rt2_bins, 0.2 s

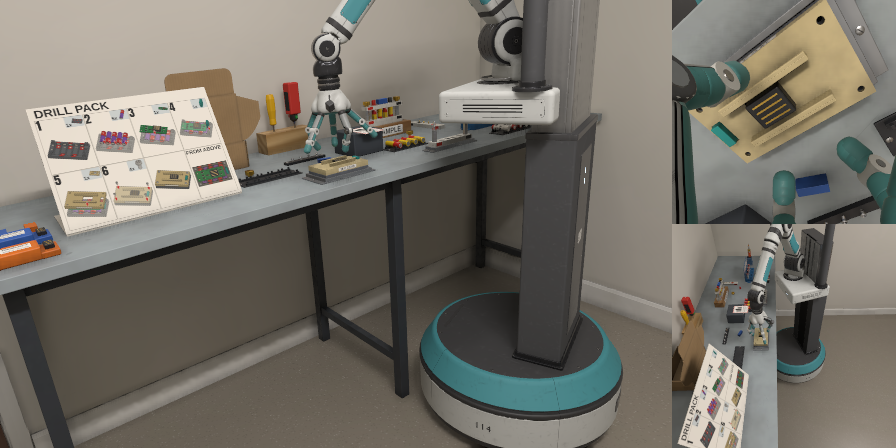R 423 321 904, -1 0 -100, 94 -35 -1, 80, tips 0 -48 147, 110 -36 131, 28 39 146, -28 39 146, -112 -36 130. Base. Camera -376 1472 1183, 54 -77 -34, -83 -55 -8

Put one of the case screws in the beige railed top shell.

0 128 128 128 128 128 128 126 128 128 128 128 128 128 128 128 128 128 128 128 127 128 128 128 128 128
